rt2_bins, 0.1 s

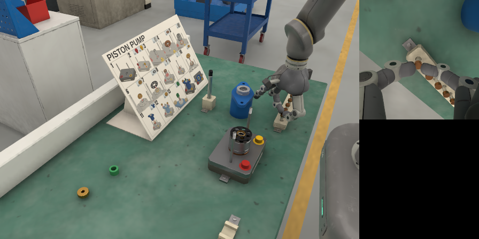R 240 -405 49, 0 0 -100, 64 -77 0, 7, tips 0 -18 158, 30 117 163, 0 13 160, -30 116 164. Base. Camera 270 418 609, 30 -73 -61, -93 -37 -1

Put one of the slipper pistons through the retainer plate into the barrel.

0 128 128 135 128 128 128 255 128 128 128 128 126 129 128 128 128 128 126 129 128 128 128
